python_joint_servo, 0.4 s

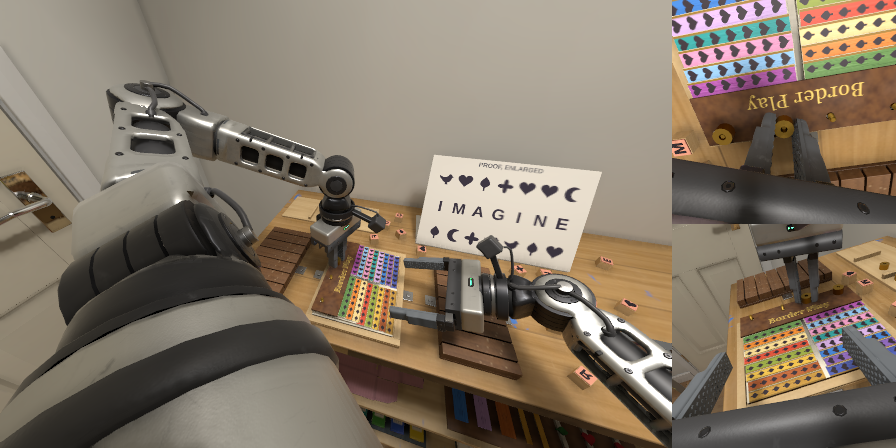R joints 64 1 -82 72 -51 56 -77, 334 219 85, -50 79 -34, 84 54 0, 110. L joints 18 101 -34 130 88 -71 -37, 287 376 46, 0 0 -100, -95 -30 0, 18. Torso joints 406. Base. Head 57 38. Camera 87 72 432, 43 66 -62, 84 -54 0
right.servo_j([1.119, 0.017, -1.424, 1.250, -0.886, 0.969, -1.344])
right.gripper.move(0.110)
left.servo_j([0.306, 1.761, -0.591, 2.260, 1.536, -1.238, -0.651])
left.gripper.move(0.018)
torso.move(0.406)
base.move(0.000, 0.000, 0.000)
head.move(0.995, 0.663)

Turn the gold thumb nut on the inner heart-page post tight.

left.servo_j([0.297, 1.761, -0.582, 2.258, 1.539, -1.239, -1.550])
left.gripper.move(0.012)
